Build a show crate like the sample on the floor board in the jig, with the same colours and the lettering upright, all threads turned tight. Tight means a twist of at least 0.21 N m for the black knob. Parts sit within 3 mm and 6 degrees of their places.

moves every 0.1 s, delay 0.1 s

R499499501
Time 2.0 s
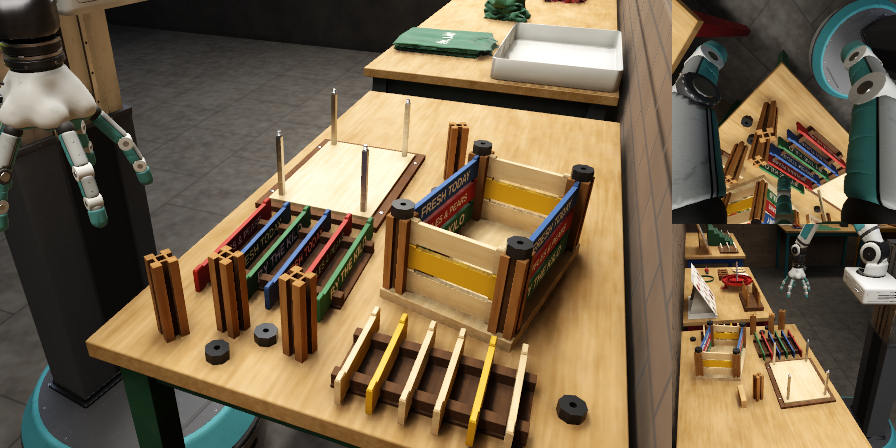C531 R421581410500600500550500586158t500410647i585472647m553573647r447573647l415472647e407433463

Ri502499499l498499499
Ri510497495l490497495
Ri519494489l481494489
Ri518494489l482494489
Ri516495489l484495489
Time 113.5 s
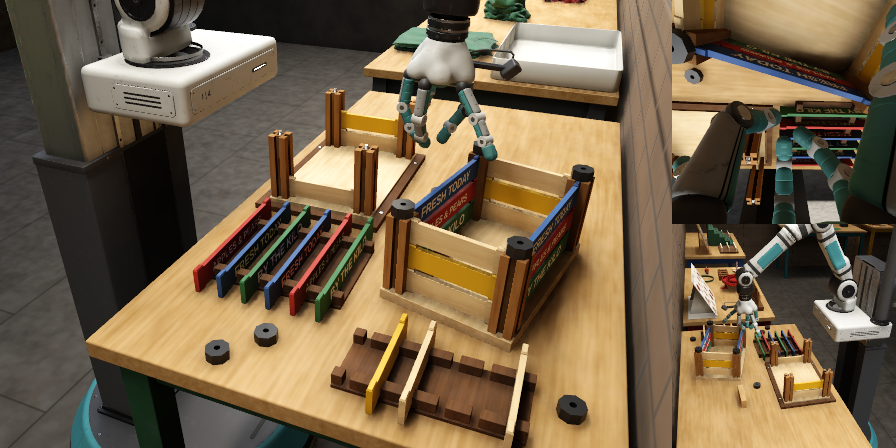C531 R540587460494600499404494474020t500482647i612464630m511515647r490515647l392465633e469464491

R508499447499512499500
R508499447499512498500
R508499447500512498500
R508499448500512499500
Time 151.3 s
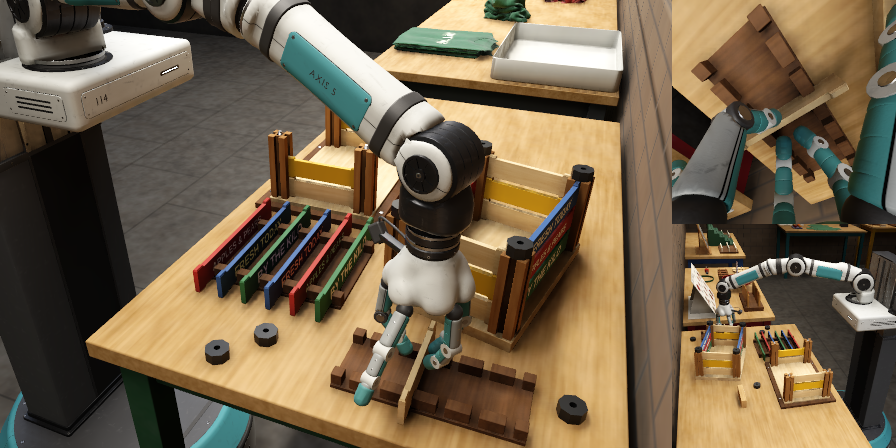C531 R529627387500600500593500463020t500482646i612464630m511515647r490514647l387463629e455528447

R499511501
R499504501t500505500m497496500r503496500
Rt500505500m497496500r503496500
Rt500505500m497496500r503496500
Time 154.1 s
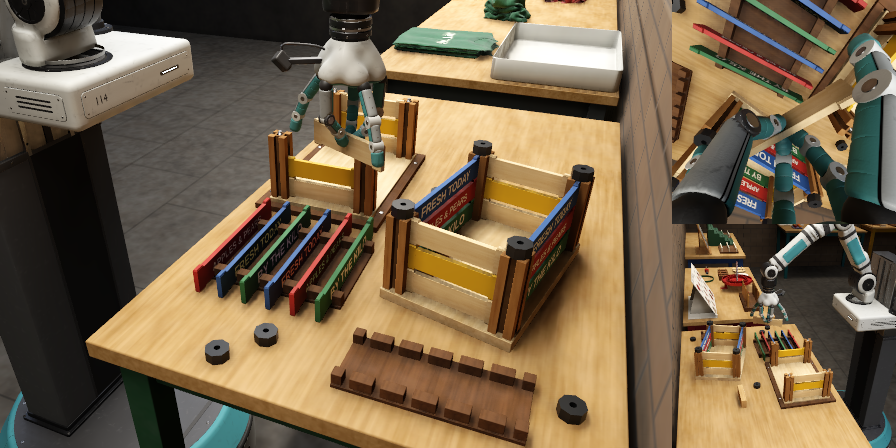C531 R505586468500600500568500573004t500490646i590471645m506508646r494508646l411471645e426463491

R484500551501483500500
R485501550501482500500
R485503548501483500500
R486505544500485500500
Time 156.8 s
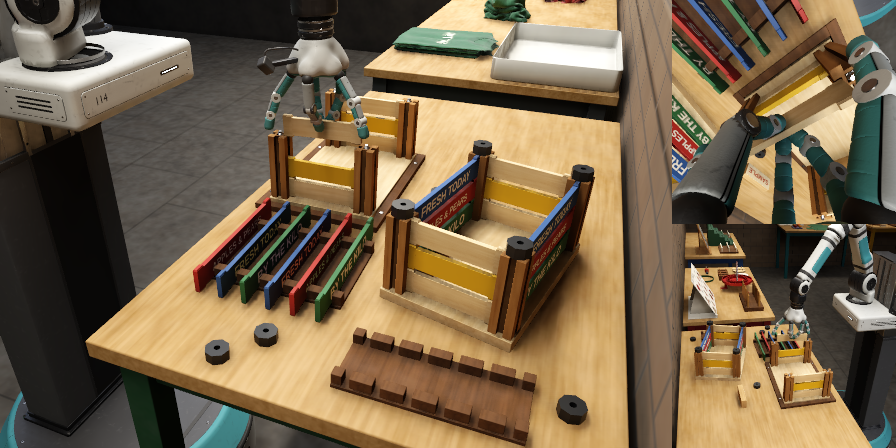C531 R496595500505600497536501593004t500490646i589471645m506508646r494507646l411471645e421459503

R498502499
R499502499500500501500
R500504499501500503500
R500505499502500504500
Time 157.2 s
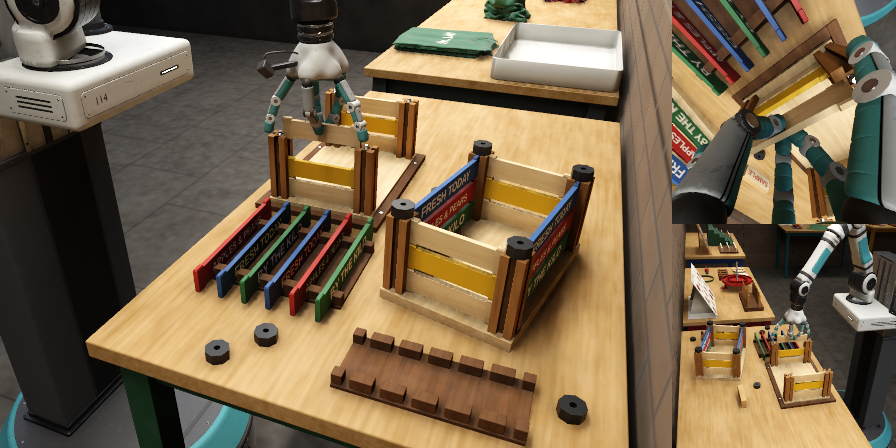C531 R496597500503600497536501593004t500490646i589471645m506508646r494507646l411471645e423460502

R500503499
hold
Rm490483487r509482487
hold
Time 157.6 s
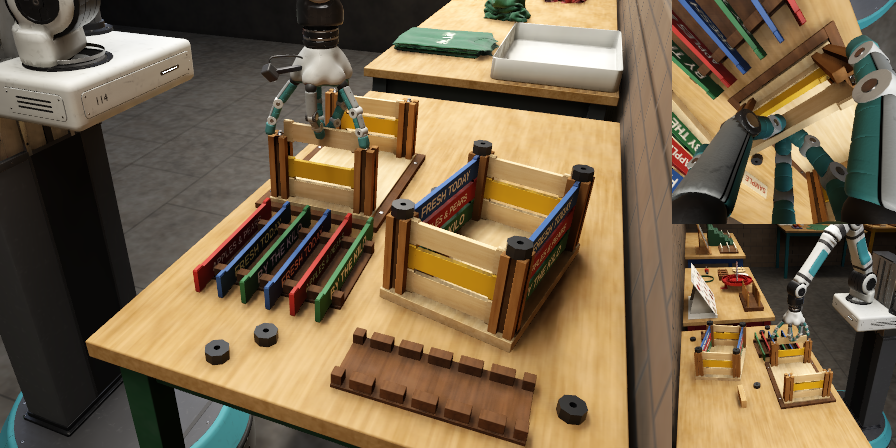C531 R496598500501600498536501593004t500490646i589471645m506508646r494507646l411471645e425461502

hold
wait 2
R498500498
hold
hold
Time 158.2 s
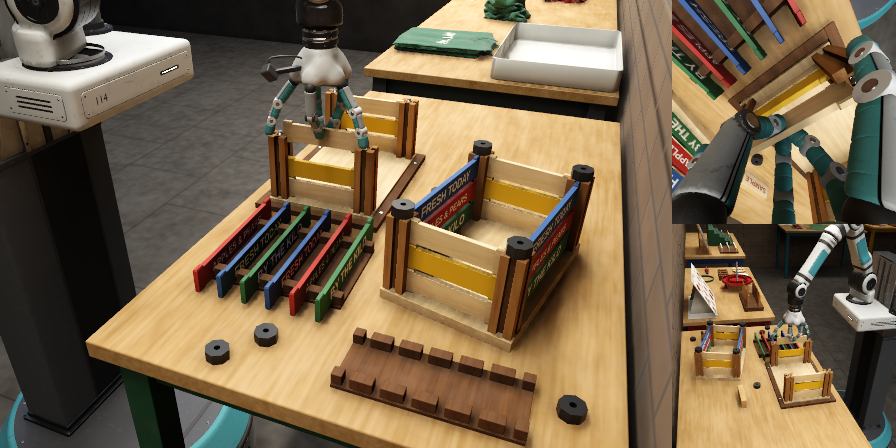C531 R496598499501600498536501593004t500490646i589471645m506508646r494507646l411471645e425461502

hold
R499503499
R499508499
R499513500
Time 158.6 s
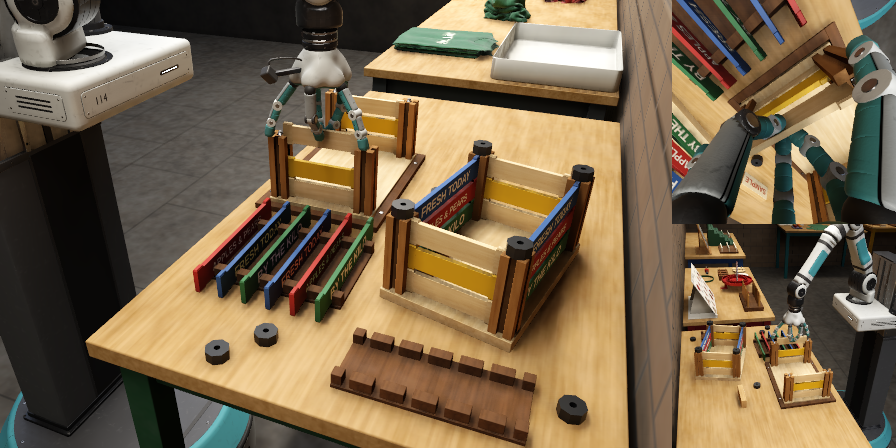C531 R496600499501600498536501593004t500490646i589471645m506508646r494507646l411471645e426462502

R499515500
R498512499
R499506499
hold
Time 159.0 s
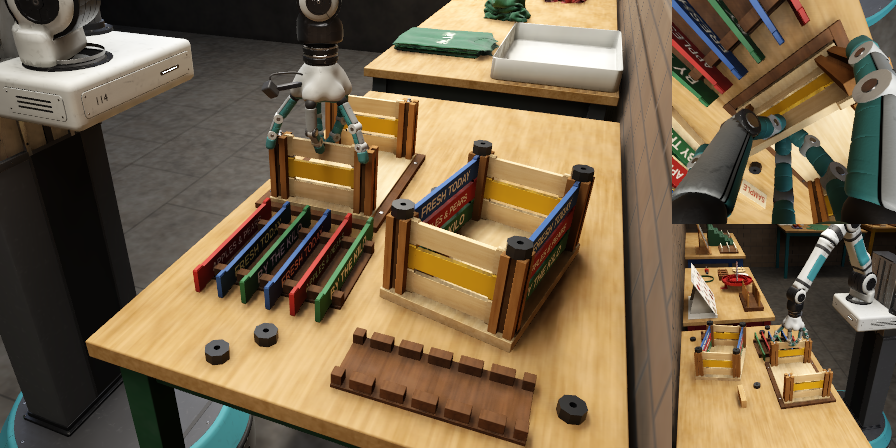C531 R496605499501600498536501593004t500490646i589471645m506508646r494507646l411471645e430464502

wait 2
Rt500511494m495491494r504490494
Rt500501500m500499500r500499500
Rt500499500m500501500r500501500
Rm500501500r500501500
Rt500500499m500500499r499500499
Rt500499499m501500499r499500499
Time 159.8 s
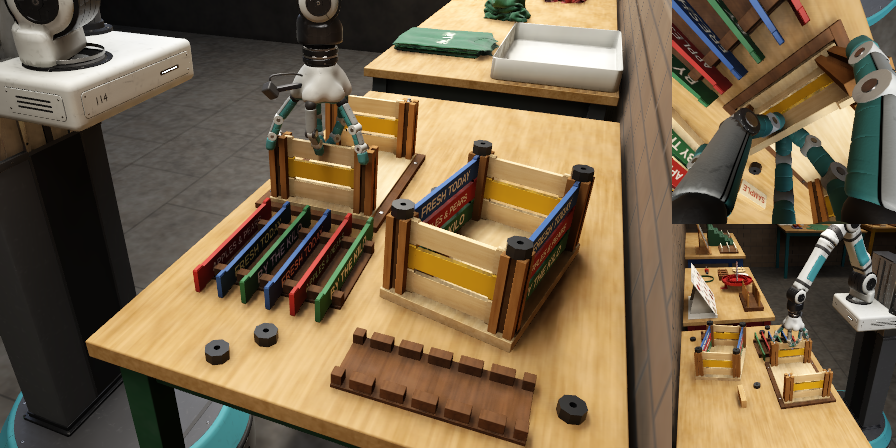C531 R496605499501600498536501593008t500487646i589471645m507510647r492509647l411471645e430464502

Rt500495499i502500499m503503499r497503499l498499499
Rt500494500i511496494m504505500r497505500l488496493
Ri516495491m504505500r497506500l484495491
Rt500498501m502503501r498503501l482494489
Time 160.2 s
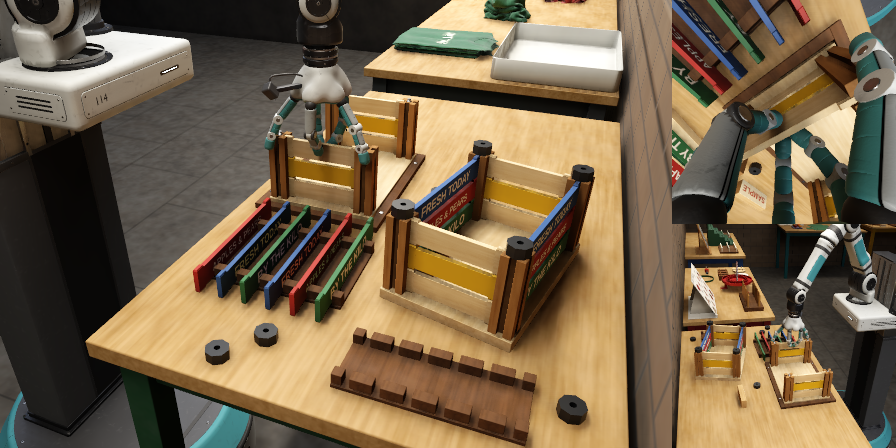C531 R496605499501600498536501593019t500482646i601467639m511514646r490514646l400467639e430464502

Ri512496491l486496490
Ri509497492l491497493
Rr501500500
Rl497499497
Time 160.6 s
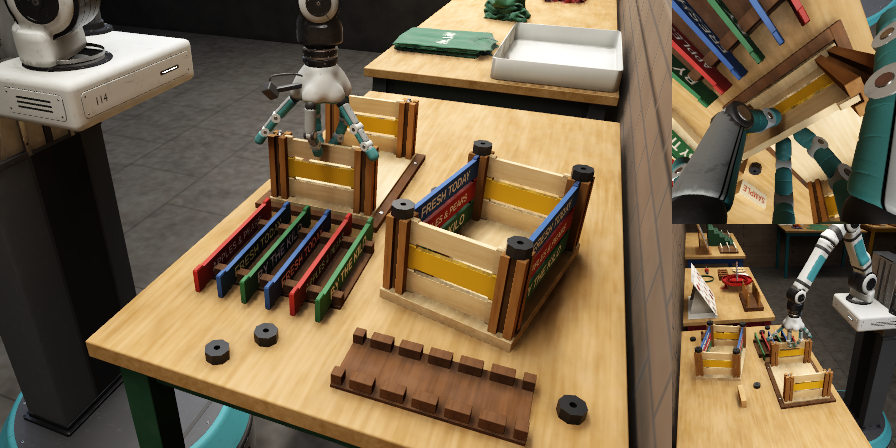C531 R496605499501600498536501593020t500482647i611464631m511515647r489515647l389464631e430464502

Ri502499498
R499496500
R498489500500501500500l499500499
R498482498500506500500
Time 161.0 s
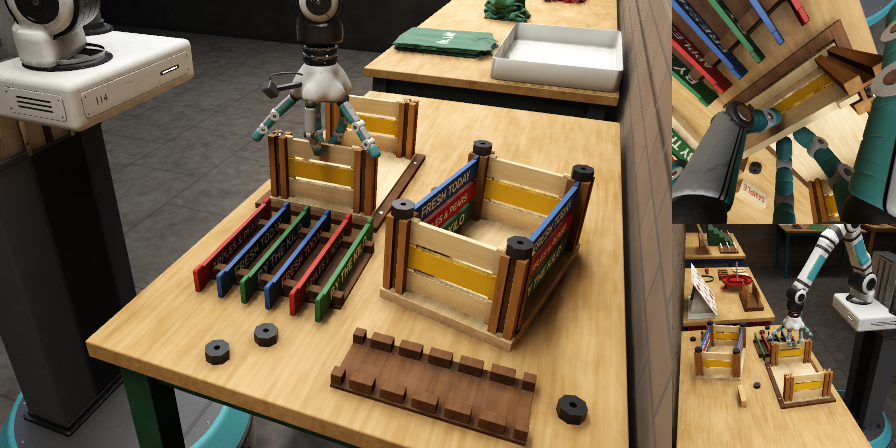C531 R496603499501600498537501593020t500482647i612463629m511515647r490515647l388463630e429463502

R497479496500512500500
R496482491500516500500i501500500
R494488485500518500500
R491493480501518500500
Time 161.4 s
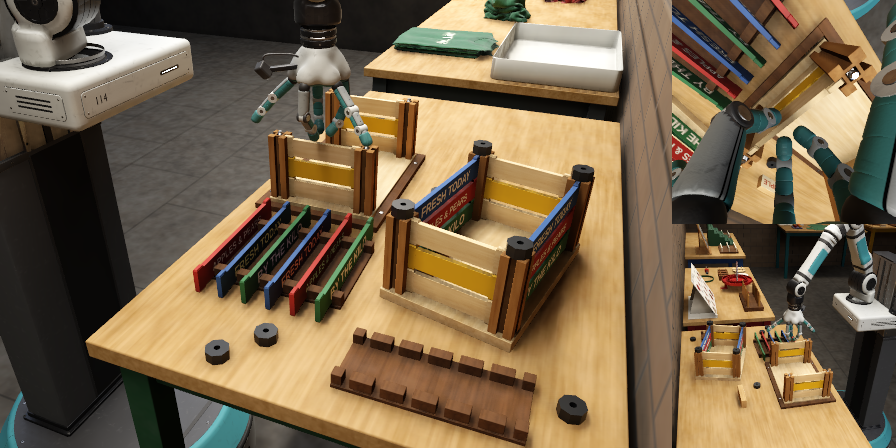C531 R494596496500600498557501582020t500482647i613463629m511515647r490515647l387464629e423460501

R491495478501518500500
R490497478500518500500
R490498478500518500500
R490498478500518500500
